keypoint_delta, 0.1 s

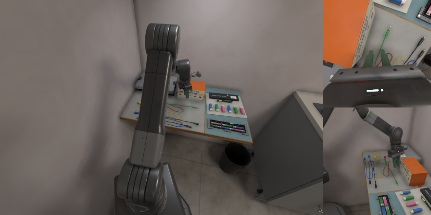R 170 621 722, 20 98 5, 21 0 -98, 22. Camera 1516, 0 72 70, 100 0 0

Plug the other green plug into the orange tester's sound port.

R532499491514500486489500485
